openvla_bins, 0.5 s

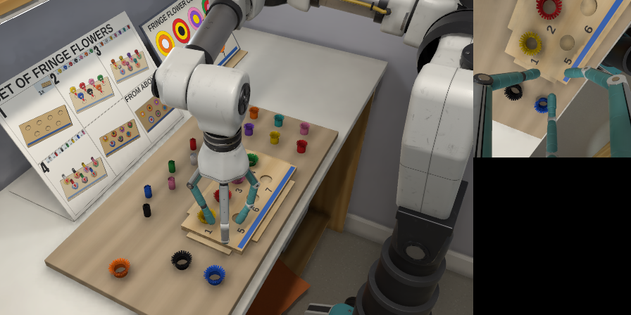R -21 126 885, 0 75 66, 88 31 -36, 45, tips 0 -29 199, 25 15 200, -25 14 200. Base. Camera 756, 0 -75 -66

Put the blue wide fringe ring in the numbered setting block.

118 169 105 128 128 128 65 128 128 128 128 128 128 128 128 128 128 128 128
